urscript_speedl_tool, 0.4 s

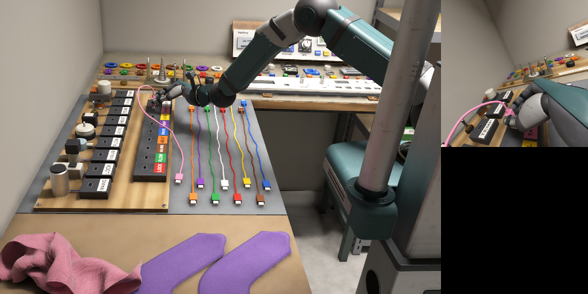R -166 536 1229, -91 40 -4, -5 -1 100, 6, tips 15 32 125, 15 60 126, 7 45 64. Base. Camera 608, 3 49 87, 100 -6 0

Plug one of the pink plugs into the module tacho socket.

speedl(in_tool([-0.006, -0.001, 0.005, 0.00, 0.00, 0.00]), a=5)
rq_move(255)
set_thumb([0.000, 0.000, 0.000])
set_index([0.000, 0.000, 0.000])
set_middle([0.000, 0.000, 0.000])
set_base([0.000, 0.000, 0.000])
